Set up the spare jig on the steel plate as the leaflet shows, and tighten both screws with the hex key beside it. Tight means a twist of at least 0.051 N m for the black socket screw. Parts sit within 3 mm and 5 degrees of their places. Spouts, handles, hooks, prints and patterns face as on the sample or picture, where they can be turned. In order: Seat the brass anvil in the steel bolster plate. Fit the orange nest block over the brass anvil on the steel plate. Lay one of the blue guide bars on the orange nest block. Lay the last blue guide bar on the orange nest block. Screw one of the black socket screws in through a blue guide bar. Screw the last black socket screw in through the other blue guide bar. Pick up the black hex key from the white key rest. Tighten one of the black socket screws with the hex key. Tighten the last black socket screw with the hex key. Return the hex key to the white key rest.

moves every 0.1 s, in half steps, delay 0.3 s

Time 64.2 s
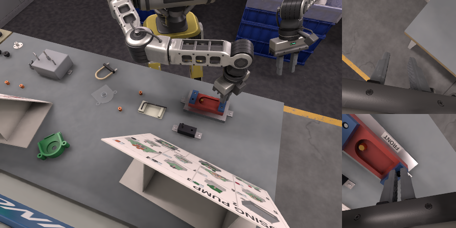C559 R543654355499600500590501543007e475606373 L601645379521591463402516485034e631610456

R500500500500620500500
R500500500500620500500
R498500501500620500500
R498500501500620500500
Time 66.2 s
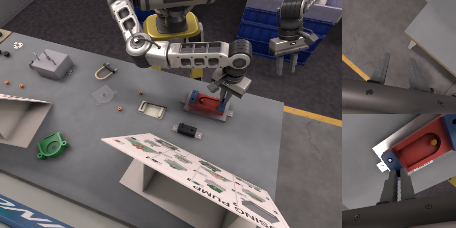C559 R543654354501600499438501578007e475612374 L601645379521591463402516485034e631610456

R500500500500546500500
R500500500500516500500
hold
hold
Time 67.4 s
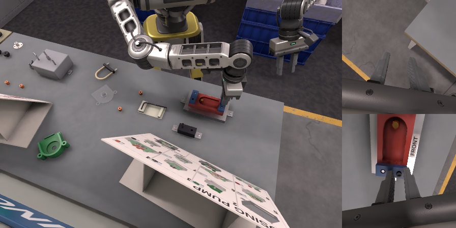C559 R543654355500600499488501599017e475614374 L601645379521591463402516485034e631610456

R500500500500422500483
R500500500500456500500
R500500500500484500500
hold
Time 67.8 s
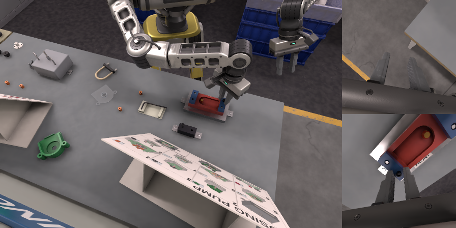C559 R543654355501600499426501568017e474612374 L601645379521591463402516485034e631610456

R500500500500506500500
R500500500500532500500
R500500500500562500500
R500500500500590500500
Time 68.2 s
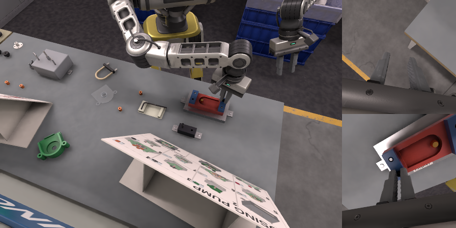C559 R543654354501600499418501558007e474612374 L601645379521591463402516485034e631610456

R500500500500606500500
R500500500500598500500
R500500500500578500500
R500500500500544500500
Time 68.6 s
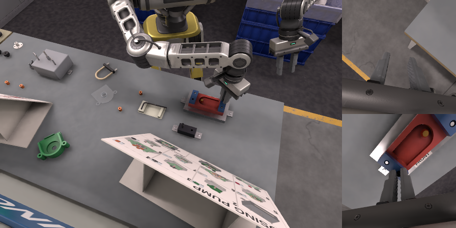C559 R543654355500600499467501595007e475613374 L601645379521591463402516485034e631610456

hold
hold
R500500500500500500515
hold
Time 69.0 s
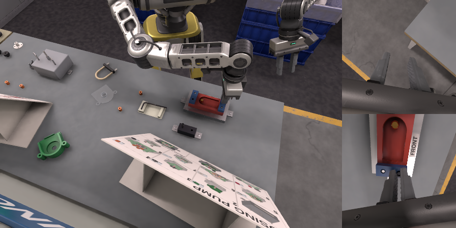C559 R543654355500600499504501600007e475613374 L601645379521591463402516485034e631610456

hold
hold
R500498500
R500488500
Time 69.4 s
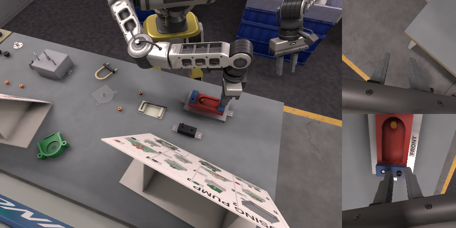C559 R543654355500600499504501600022e475613374 L601645379521591463402516485034e631610456

R497478500500496500500
R488470494500476500500
R478466486502450499500e479474491
R463476479503424500500e466476487
R451492473501404502500e460484485
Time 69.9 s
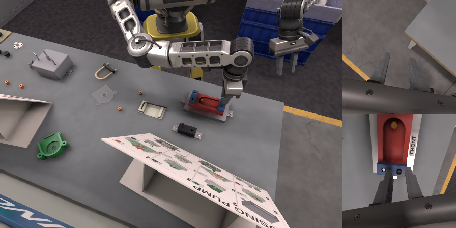C559 R543651354500600499500501600022e475611374 L601645379521591463402516485034e631610456

R445500468501396502500e449496487
R443502465502394499500
R441502466502394499500
R443498465500394500500
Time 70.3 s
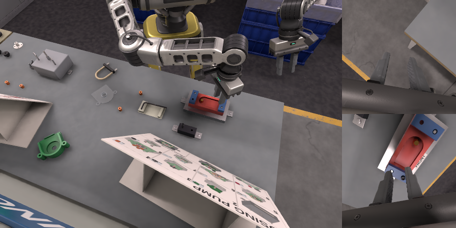C559 R534647349500600500443500582022e466607371 L601645379520591463402516485034e631610456

R443492465500394500500
R442490463500394500500
R442490463500394500500
R444494463500398500500
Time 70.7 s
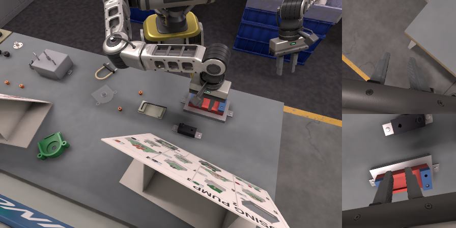C559 R522647342500600500402500518022e455607369 L601645379521591463402516485034e631610457

R452508468500416500500
R463524475500440500500
R479530488500468500500
R493526497499488498500
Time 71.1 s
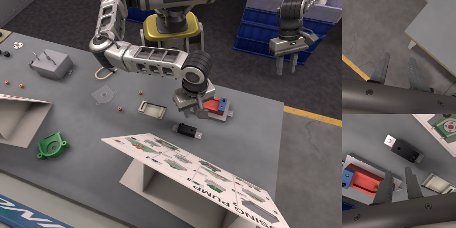C559 R508646333500600501420500440022e447605368 L601645379521591463402516485034e631610457

R500516500
hold
hold
hold
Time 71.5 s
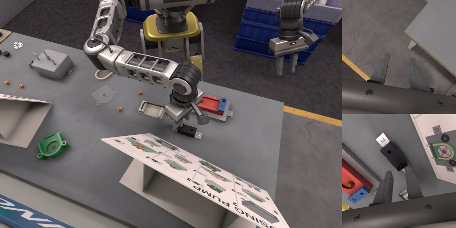C559 R506651331501600500430501429022e445608368 L601645379521591463402516485034e631610457

hold
hold
R503498500
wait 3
R499504498500508500500
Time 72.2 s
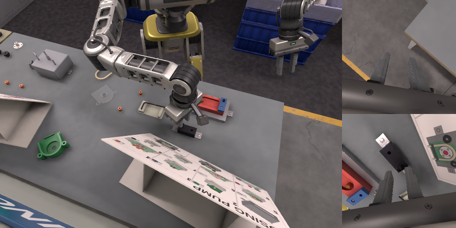C559 R506651331501600500430501429022e445608368 L601645379521591463402516485034e631610456

R499510498498516501500
R497518500500526503500
R498522501500534500500
R500518500500530500500
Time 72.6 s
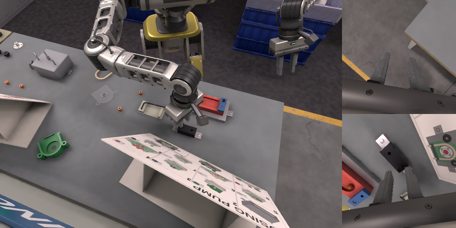C559 R506652331500600500426500433022e445609368 L601645379521591463402516485034e631610456

R499512498500522500478
R500506500
hold
hold
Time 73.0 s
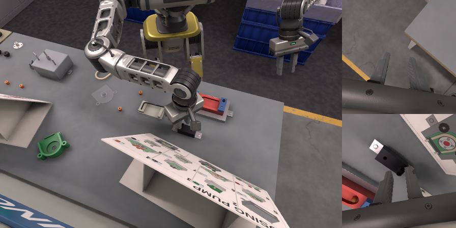C559 R506656331500600500413500450008e445611368 L601645379521591463402516485034e631610456

hold
hold
R500490500
R500474500
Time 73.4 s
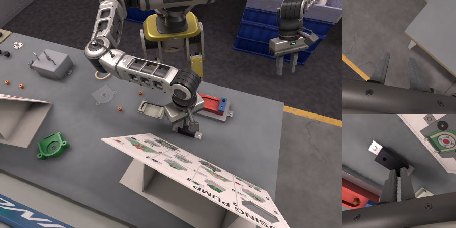C559 R506656331500600500413500451007e445611368 L601645379521591463402516485034e631610456

R501456502500492500500
R502448503500478500500
R503458510500444500500
R506476518501412502500
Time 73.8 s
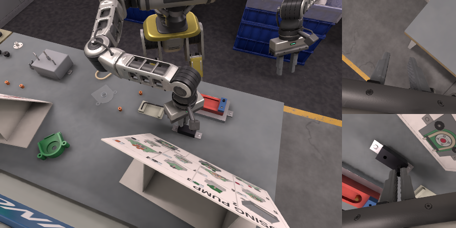C559 R506651331500600500414500449007e445608368 L601645379521591463402516485034e631610456

R505488521501394502500e494482502
R507492524503388500500e494482502
R506492525502388499500
R507494524502388499500
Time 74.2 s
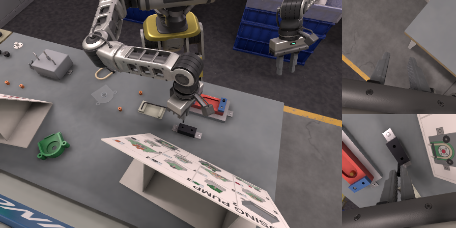C559 R507644335499600500456500410007e445604368 L601645379521591463402516485034e631610456

R507490524502388499500
R510488525501386502500
R509488523500386500500e503476500
R511488522502386499500e501474502
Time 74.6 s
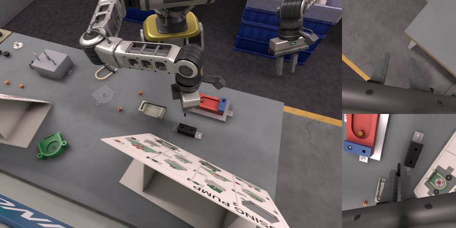C559 R508642340499600500537501407007e444602368 L601645379521591463402516485034e631610456

R509488523502386499500
R512490523502386499500
R512492523502388499500
R512494523502388499500
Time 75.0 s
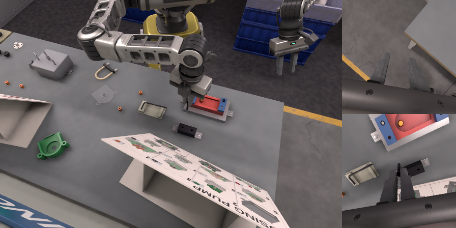C559 R511640346499600500598501478007e444598369 L601645379521591463402516485034e631610456

R510498525500386500500e500480503
R510502525500388500500
R510502525502398499500
R512506523502412499500
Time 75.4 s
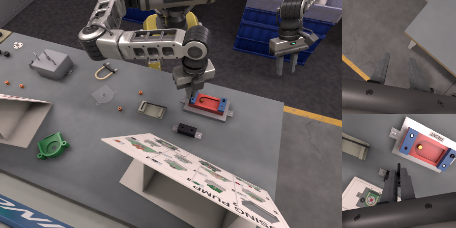C559 R513639350499600500587500550007e445597369 L601645379521591463402516485034e631610456

R511506522500440500500
R508506519500466500500
R504502512500486500500
hold
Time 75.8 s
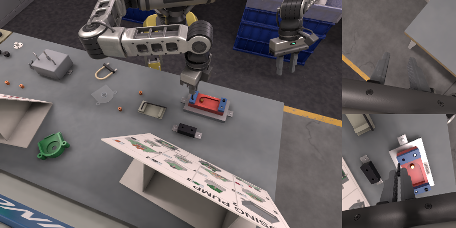C559 R515640356500600500538500593007e446597369 L601645379521591463402516485034e631610456

R500500500
R500500500500500500500
R500502500500498500500
R500508500500492500500
R499516498499488498500
